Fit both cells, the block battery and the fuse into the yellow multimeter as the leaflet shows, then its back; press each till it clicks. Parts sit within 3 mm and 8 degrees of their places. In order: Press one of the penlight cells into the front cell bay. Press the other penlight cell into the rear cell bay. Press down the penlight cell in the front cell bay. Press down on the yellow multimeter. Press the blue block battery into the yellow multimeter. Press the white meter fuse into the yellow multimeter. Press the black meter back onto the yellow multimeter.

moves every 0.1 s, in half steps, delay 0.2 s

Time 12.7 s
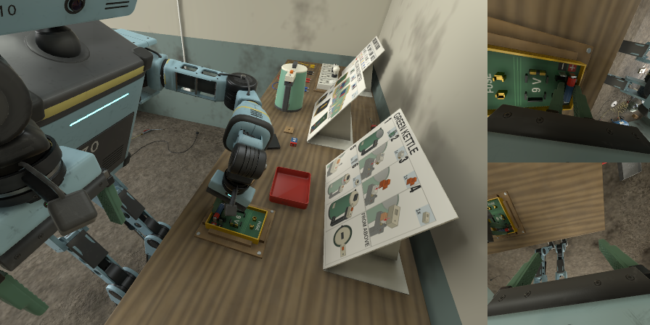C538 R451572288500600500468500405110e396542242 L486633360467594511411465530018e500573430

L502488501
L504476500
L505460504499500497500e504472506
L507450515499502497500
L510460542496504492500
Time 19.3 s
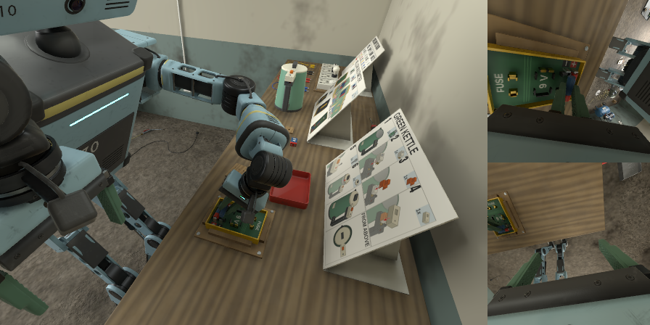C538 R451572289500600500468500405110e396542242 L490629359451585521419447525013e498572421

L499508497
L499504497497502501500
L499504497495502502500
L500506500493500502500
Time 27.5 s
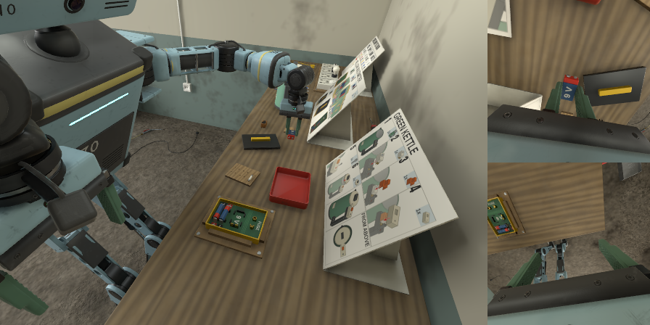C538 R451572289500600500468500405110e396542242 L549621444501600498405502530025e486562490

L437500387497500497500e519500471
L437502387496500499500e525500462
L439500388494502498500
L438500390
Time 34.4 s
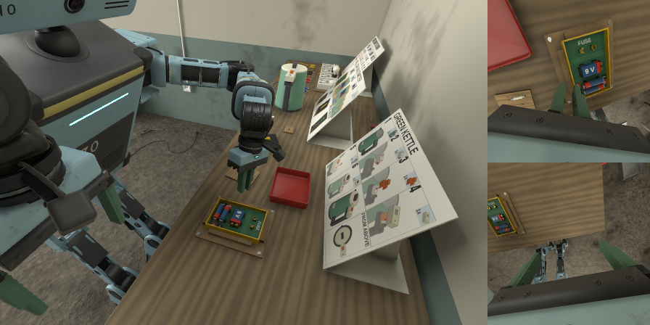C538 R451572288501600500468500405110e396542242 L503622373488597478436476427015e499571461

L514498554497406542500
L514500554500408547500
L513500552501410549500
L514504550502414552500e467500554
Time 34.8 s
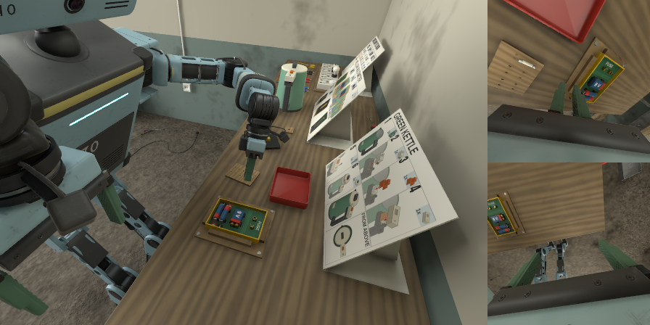C538 R451572288501600500467500405110e396542242 L506622384482592465509466406015e493573477

L512514547503422550500e471500545
L512524543505434544500e474504537
L506530530505454534500
L505530517503474520500
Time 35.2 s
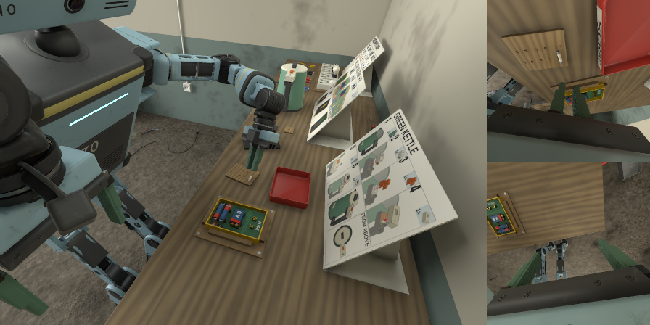C538 R451572289501600500468500405110e396542242 L509623396475584452574484434015e486573489

L502520505501488509500
L501512503
hold
hold
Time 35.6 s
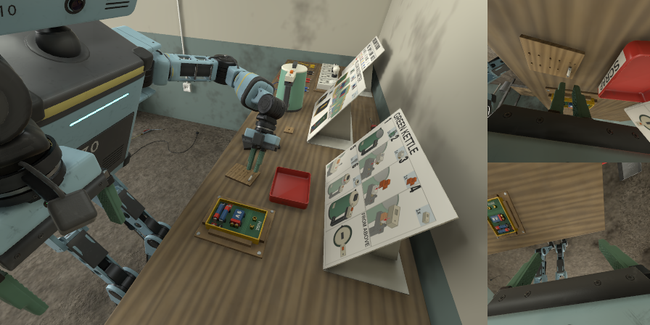C538 R451572289500600500467500405110e396542242 L510629400473581448589500454015e483575492

hold
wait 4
L498506499
L496514500500498500500
L494522500
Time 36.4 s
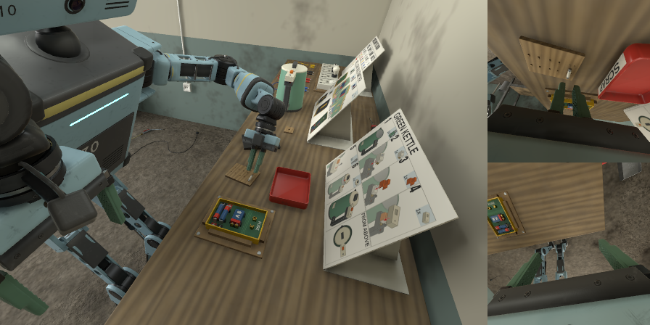C538 R451572289500600500468500405110e396542242 L510630400473581448589500454015e483575492

L494524500498498499500
L497522501
L500518500
L500512500
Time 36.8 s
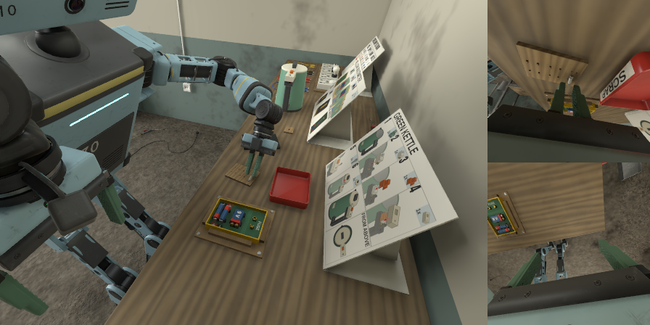C538 R451572289500600500468500405110e396542242 L509634400474581447589500455015e482577492

L500506500
hold
hold
L500500500500500500485
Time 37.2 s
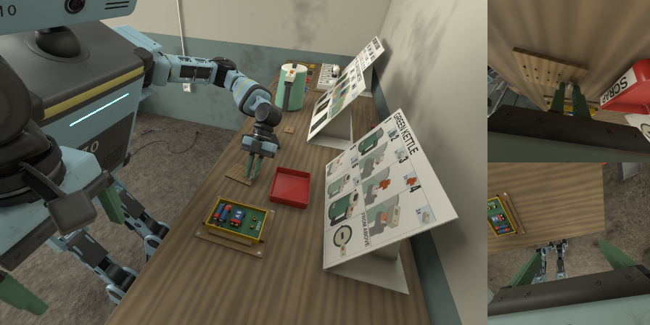C538 R451572288500600500468500405110e396542242 L509636400474581447589500455015e482578492

hold
hold
hold
hold
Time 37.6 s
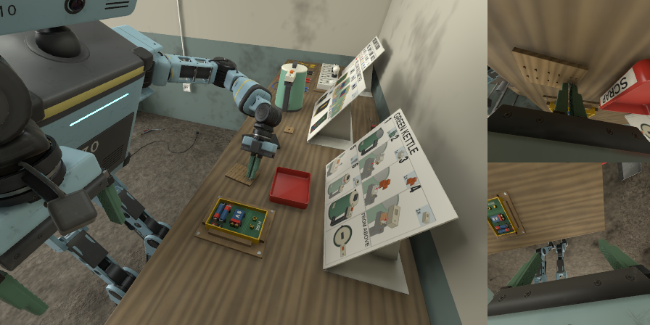C538 R451572289500600500468500405110e396542242 L509636400474581447589500455005e482578492

hold
L500490500
L501478498
L500458494
L499440487500498500500
L499440461500496500500
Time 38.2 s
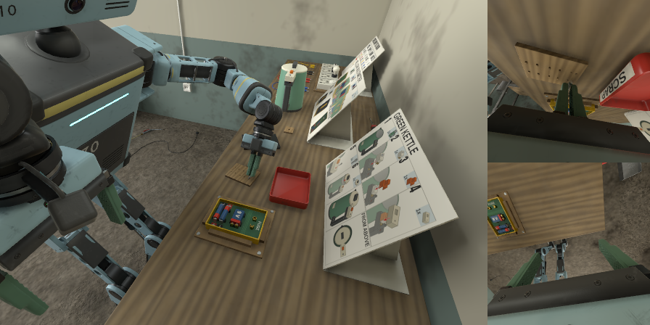C538 R451572289500600500468500405110e396542242 L509633400474581447589500455005e482577492

L501454434502496501500e532486459
L503474405502494501500e546492434
L502490384500490500500
L501502375498490499500
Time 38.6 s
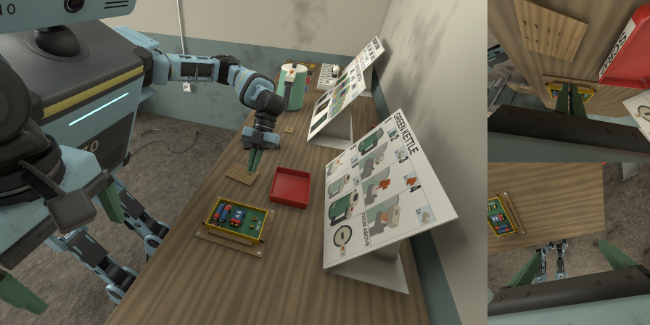C538 R451572289501600500467500405110e396541242 L509621389475581447591500458005e486574488

L502506377499490497500
L500514389501490498500
L502518407500492500500e521506420
L504518437498494499500
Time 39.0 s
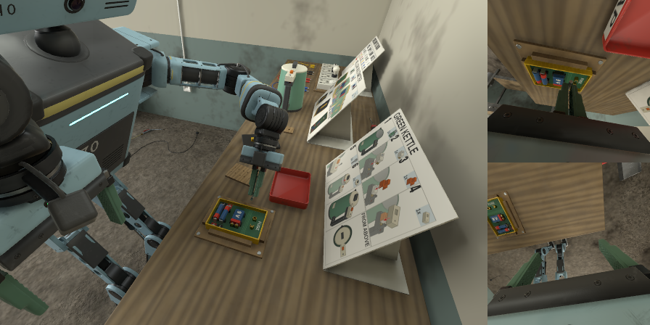C538 R451572289500600500468500405110e396542242 L509622362479581445593500464005e496576468

L502518467
L500514487
L500506496
L500502500
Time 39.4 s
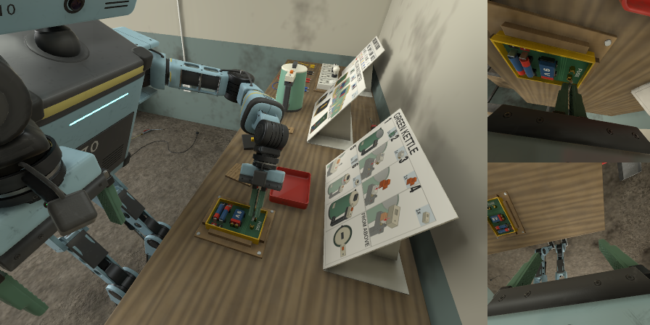C538 R451572288500600500468500405110e396542242 L509626351481581444595500468005e499578455

hold
hold
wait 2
L500504500
L500508500
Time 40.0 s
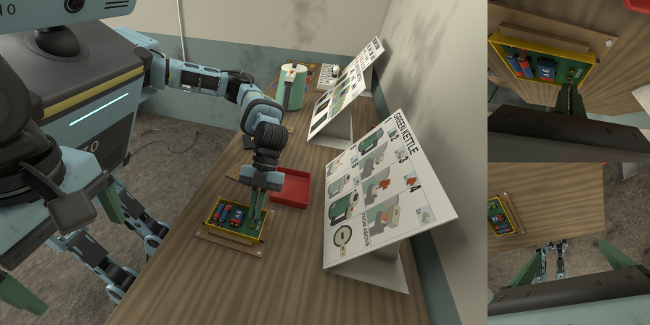C538 R451572289500600500468500405110e396542242 L509627350481581444595499468005e499578455

L499512502
L499516502499498502500
L501514503
L502512501
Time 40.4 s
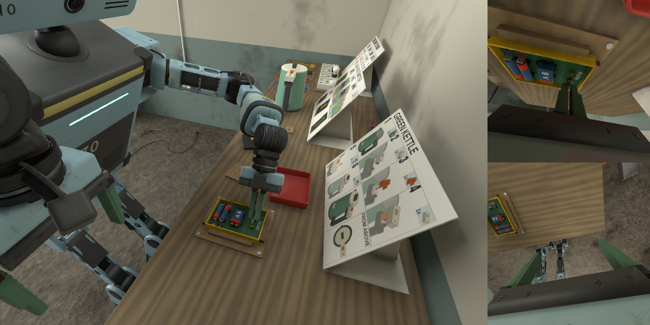C538 R451572288500600500468500405110e396542242 L509629351481581444595500468005e498580455

L500514500
L500520500
L500526500
L500532500
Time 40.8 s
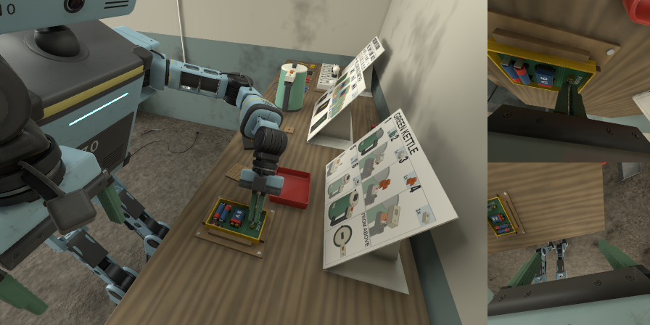C538 R451572289501600500468500405110e396542242 L510631351481580443595500469005e498580455

L499532502504500500500
hold
L499512502
L499504502
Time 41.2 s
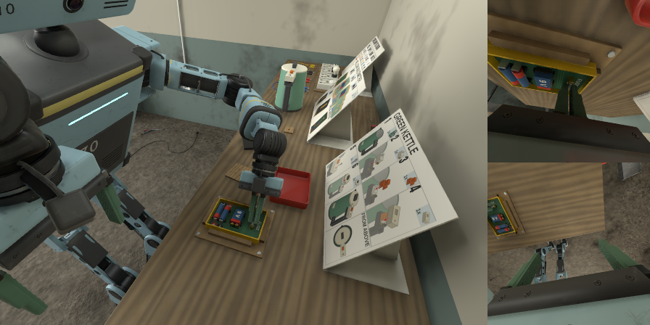C538 R451572289501600500468500405110e396542242 L509632350482580442595499468005e498582455

L499500502
L499498502502500501500
hold
hold
L500496500500500500510
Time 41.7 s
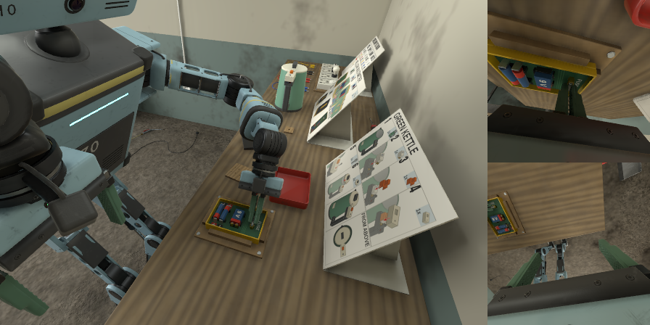C538 R451572288500600500468500405110e396542242 L509632351481581444595500469005e498581455

L500498500500500500506
hold
hold
L500500500
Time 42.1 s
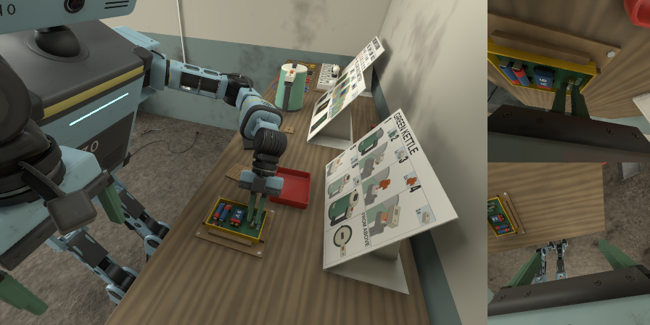C538 R451572289501600500468500405110e396542242 L509632351481581444595500469011e498581455

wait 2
L500492500
L500482500
L500464504501502498500
L501454515501504496500e506466513
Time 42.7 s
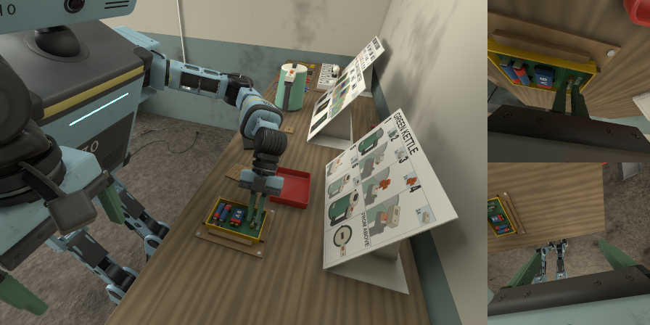C538 R451572289500600500468500405110e396542242 L509630351481581444595500469011e498581455

L505460538503510491500e502466529
L507476567507518486521e494476547
L511488598511526481500e487476565
L512498617513532477500
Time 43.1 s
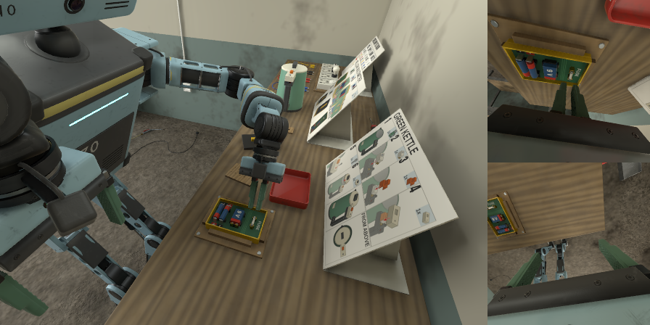C538 R451572288500600500468500405110e396542242 L510622357483583447593496463011e499575458

L513504628515536476500
L516502631515538476500
L514502631516538478500
L514504631516538478500e459478572
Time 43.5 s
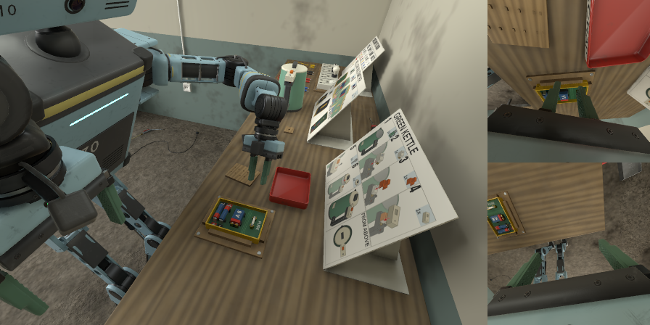C538 R451572289500600500468500405110e396542242 L513622383487590459579485441032e494571475

L514502631518540481500e456478569
L516502631519540483500e456482561
L516504631519540483500e453484557
L516502631518540485500
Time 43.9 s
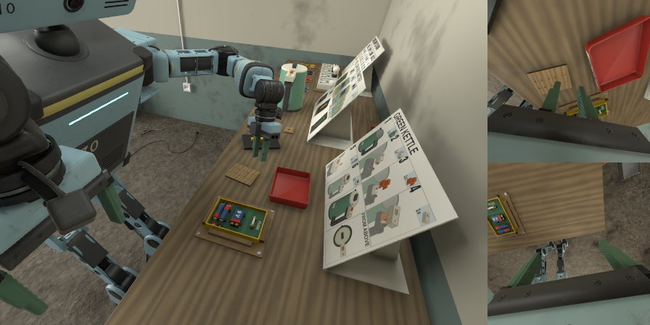C538 R451572289501600500468500405110e395541242 L516622412491596474555483418032e485567491

L514504631519542488500
L514510631521542489500
L512514617519536490500
L510518595515530493500
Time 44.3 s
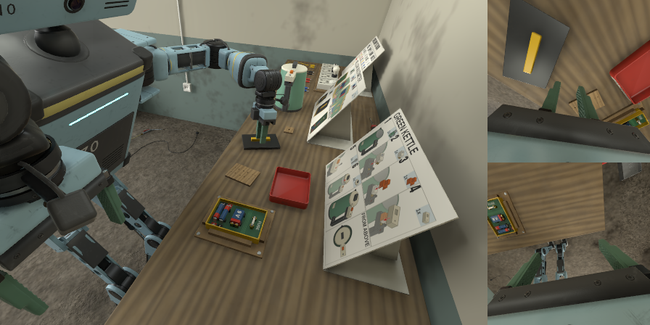C538 R451572289501600500468500405110e396542242 L520623441496599489526491404032e474564504

L508520565510522495500
L505520534507512498500
L503514516
L500506504
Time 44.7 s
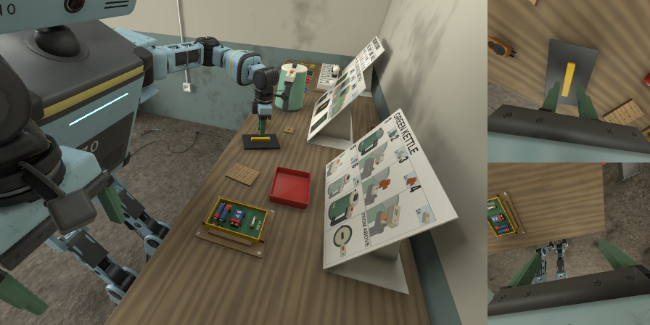C538 R451572289501600500468500405110e396542242 L522627459500600499506499400032e466564510

L500502500
hold
hold
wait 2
L501506498
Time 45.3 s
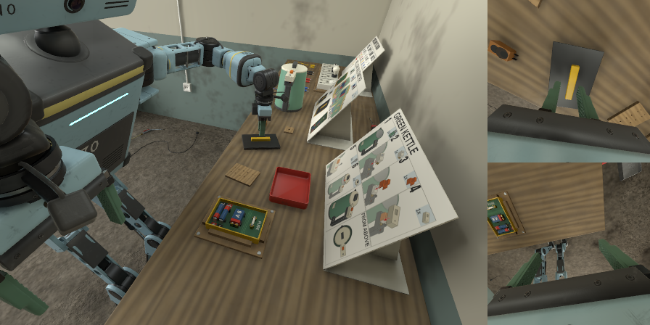C538 R451572289500600500468500405110e396542242 L522628460500600500505500400032e465564510

L500512496500498500500
L501520492498494499500
L501524492499494497500
L500524496
L501520498500498500500
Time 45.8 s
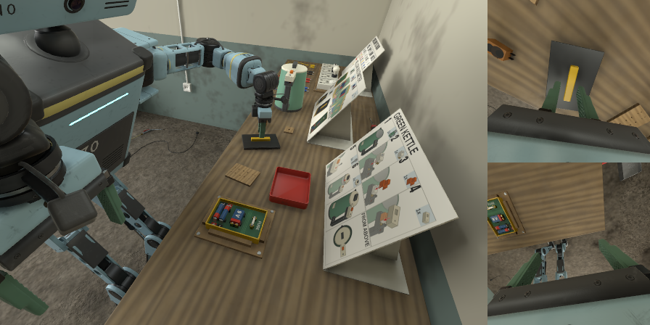C538 R451572289500600500468500405110e396542242 L522630459500600500507500400032e466564510

L500516500
L501512498
L501508498
hold
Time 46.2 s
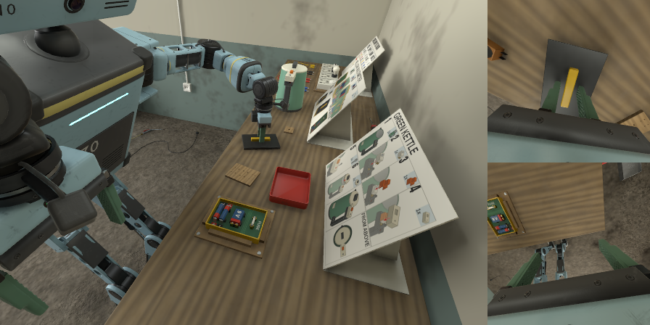C538 R451572289500600500468500405110e396542242 L522635458500600500509500400032e467566509

hold
L500502500500500500468
hold
hold
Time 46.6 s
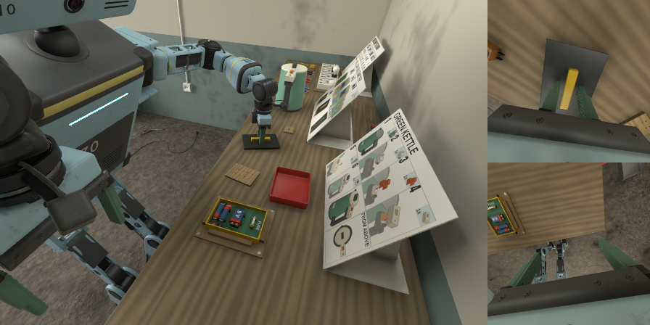C538 R451572288501600500468500405110e396542242 L522636458500600500509500400031e467566509

hold
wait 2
L500494500
L500482500
L500458496
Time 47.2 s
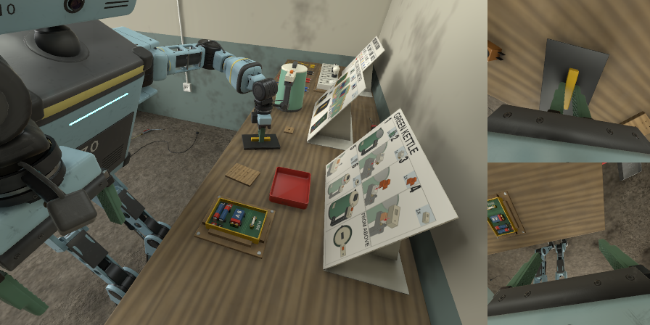C538 R451572289500600500468500405110e396542242 L522636458500600500509500400015e467566509

L497440486500502500500e502478501
L493436466500504500500e514482490
L490446441500508500500
L483470413502510501500
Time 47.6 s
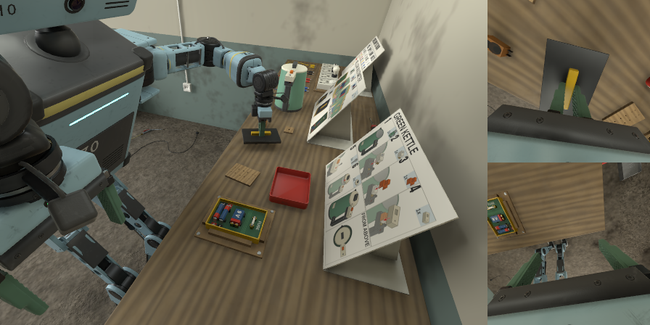C538 R451572289500600500468500405110e396542242 L522626456501600500508500400015e467563509

L481486391503512499500
L478496379501514498500
L477500377501514498500e567500429
L477500377501514498500
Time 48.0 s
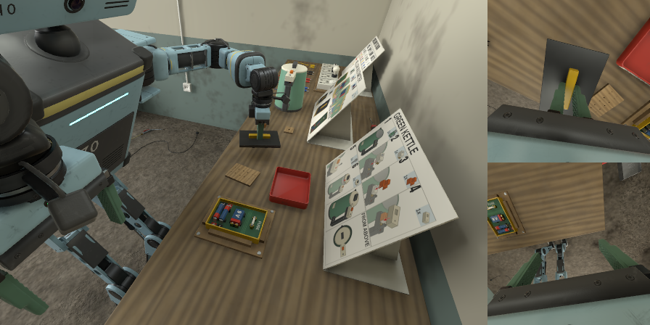C538 R451572289500600500468500405110e396542242 L518620436501600501500501400015e476563502

L478498379501516498500
L476500378500516500500
L477500377501514498500
L477500377501514498500e544500386
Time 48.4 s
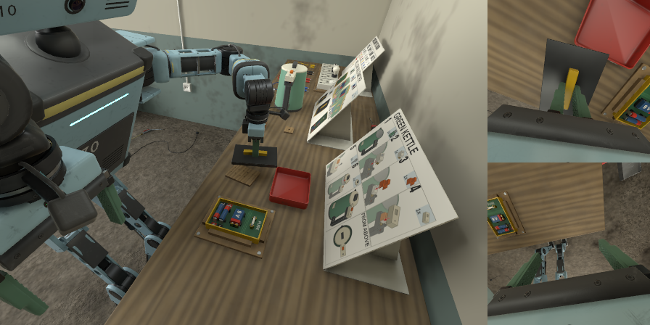C538 R451572289500600500468500405110e396542242 L513620409503600501488502401015e490564485

L477500377501514498500e536494385
L478500379501514498500
L477504383503514499500
L481508395501512498500
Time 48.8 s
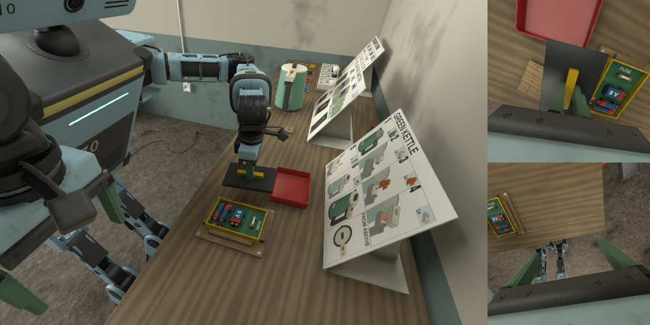C538 R451572288500600500467500405110e396541242 L508620382504600502478503403015e500564460

L484512415501510498500
L490514445500508500500
L494512470
L499508487
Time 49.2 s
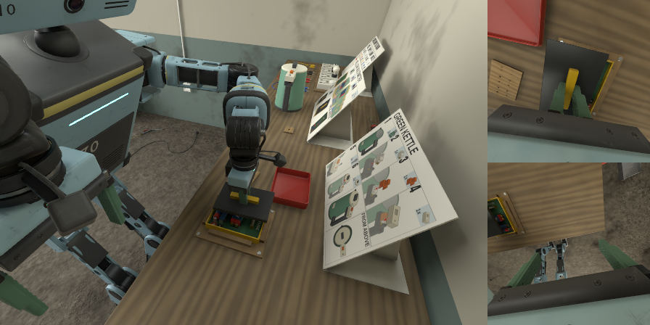C538 R451572288500600500467500405110e396542242 L504622360505600503469505405015e501566437

hold
hold
hold
hold
hold
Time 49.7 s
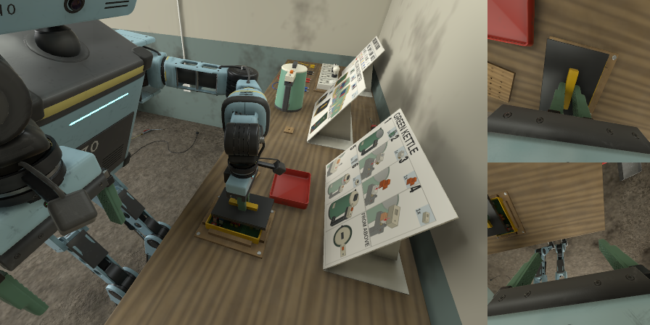C538 R451572289500600500468500405110e396542242 L503624358504600503469504405015e501567433

L500500500
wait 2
L495504496501500498500e500494496
L490508492
L487510489
L484516490
L488516493
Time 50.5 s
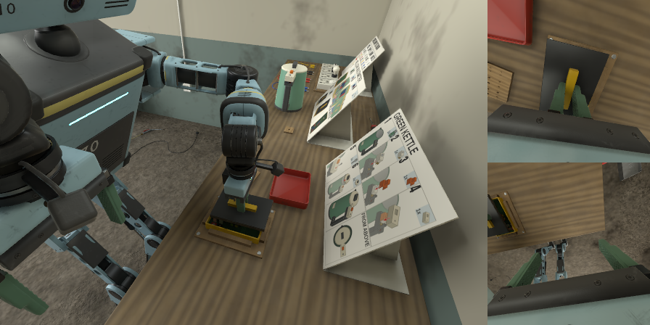C538 R451572289501600500467500405110e395541242 L502624357505600503469504405015e501567432

L493512495
L495506496
L492504497
L494504498497500503500
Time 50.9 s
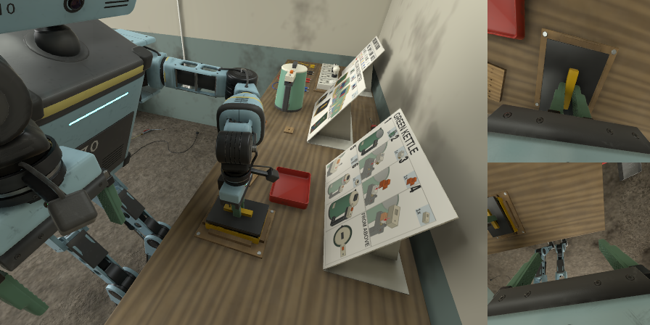C538 R451572289500600500468500405110e395541242 L500628355505600503469505405015e501569430

L498506499496500505500
L502506501496500505500
L504506501498500506500
L503512503
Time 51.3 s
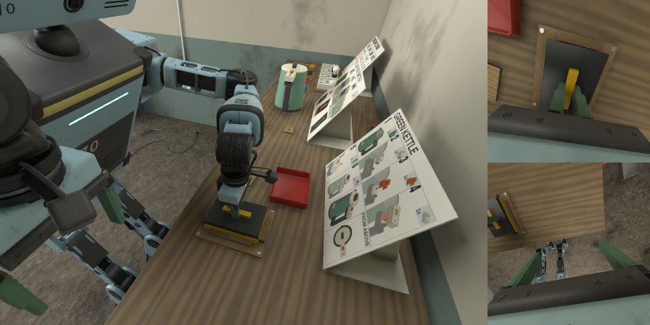C538 R451572289500600500468500405110e395541242 L499628355503600501469502405015e500570431

L503520503500500500500
L503530503
L503538503
L503538503
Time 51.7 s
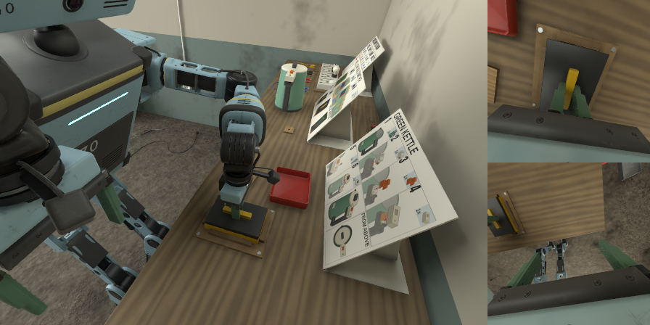C538 R451572289501600500468500405110e395541242 L499629355501600499468500405015e500571432

hold
L503524503
L503510503
L503506503
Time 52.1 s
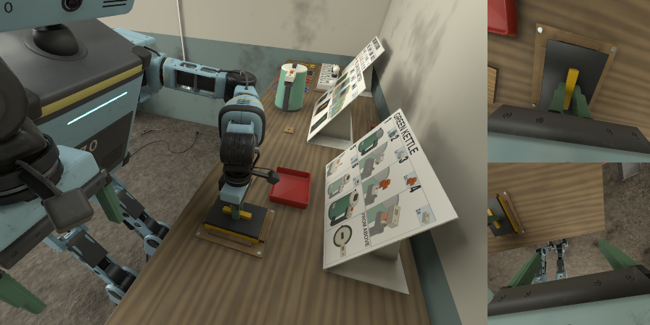C538 R450572289501600500468500405110e395541242 L499629355501600499468499405015e500571432

L503504503
hold
hold
hold
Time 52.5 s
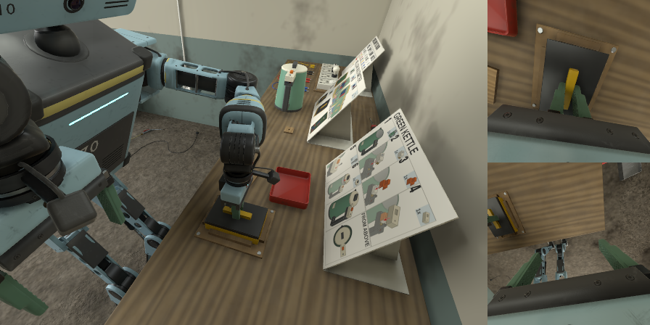C538 R451572288501600500467500405110e396542242 L499629355501600499468499405015e500571432

L500500500500500500500
hold
hold
hold
L500500500500500500513
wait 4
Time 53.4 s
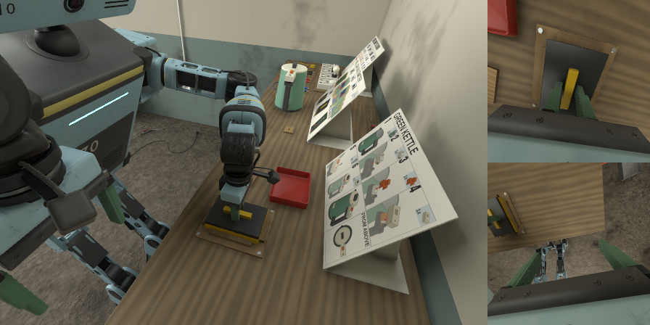C538 R451572289501600500468500405110e395541242 L499629355501600499468499405028e500571432

hold
L500488500502500501500
L499468502
L495434507
L487408517500500500532
L472402536
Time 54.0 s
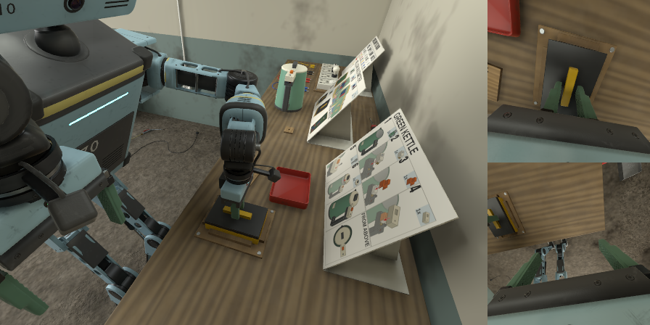C538 R451572288500600500468500405110e395541242 L499626355501600500468500405028e501570432

L458414555e504454546
L453442564e502466552
L454472562e500482553
L468490541e499494538
